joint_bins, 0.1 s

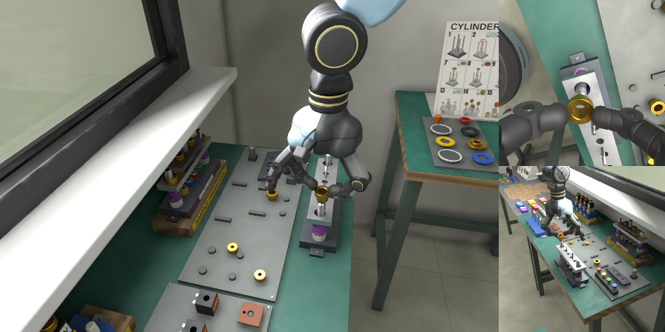R joints 11 42 20 105 -21 38 32, 710 41 144, -1 0 -100, 98 -19 -1, 21, tips 0 -25 158, 30 95 176, 0 20 160, -30 95 176. Torso joints 567. Camera 611 511 561, 37 -71 -60, -90 -42 -7

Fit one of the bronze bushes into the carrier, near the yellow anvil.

129 129 128 128 128 127 127 11 128 130 126 128 128 128 128 124 125 128 128 128 128
